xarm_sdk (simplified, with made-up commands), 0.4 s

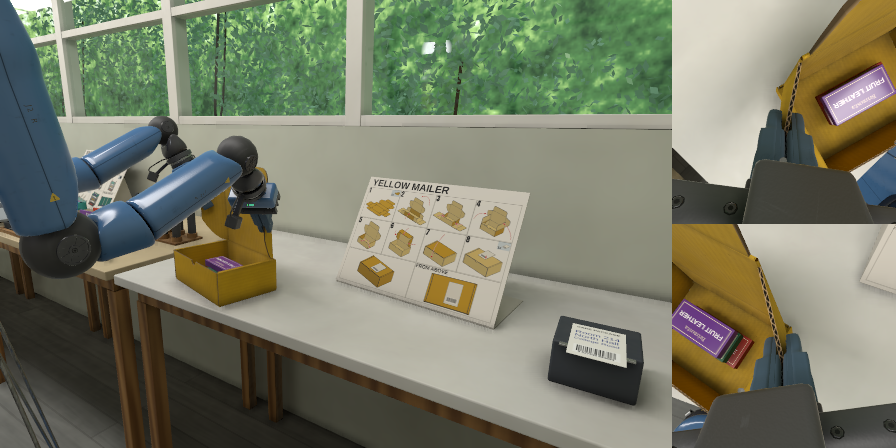R 567 -169 180, 59 32 -74, 50 -87 2, 6. L 620 116 188, 32 -33 -89, -75 -66 -3, 6. Base. Camera -89 -871 405, 78 59 -23, 61 -79 1
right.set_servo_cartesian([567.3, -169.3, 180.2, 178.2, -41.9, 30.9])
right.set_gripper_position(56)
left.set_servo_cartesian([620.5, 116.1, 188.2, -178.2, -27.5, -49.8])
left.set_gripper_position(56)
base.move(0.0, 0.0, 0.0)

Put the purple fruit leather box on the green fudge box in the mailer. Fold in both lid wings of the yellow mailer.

right.set_servo_cartesian([556.9, -136.4, 175.6, 179.1, -44.8, -1.8])
right.set_gripper_position(0)
left.set_servo_cartesian([601.6, 92.4, 184.7, -179.3, -30.5, -17.8])
left.set_gripper_position(0)
base.move(0.2, 0.0, 0.0)
